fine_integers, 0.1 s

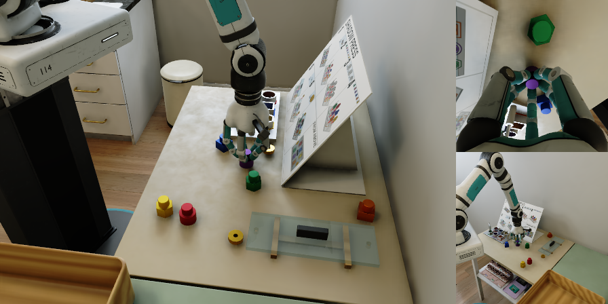R 500 185 819, 0 -1 -100, -99 12 0, 22, tips 0 -17 147, 18 -6 147, 11 16 148, -12 16 147, -18 -6 147. Base. Camera 834 -488 1418, -39 68 -62, 87 49 -1
50008,18464,81909,20837,-23504,110,2152,0,-1746,14668,1811,-588,14740,1132,1575,14775,-1157,1561,14745,-1794,-609,14724,0,0,0

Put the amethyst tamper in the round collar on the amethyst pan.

50000,18422,81869,20834,-23505,100,652,0,-685,14078,363,-135,13848,133,228,13786,-256,306,13822,-346,-105,13829,-17,17,-2
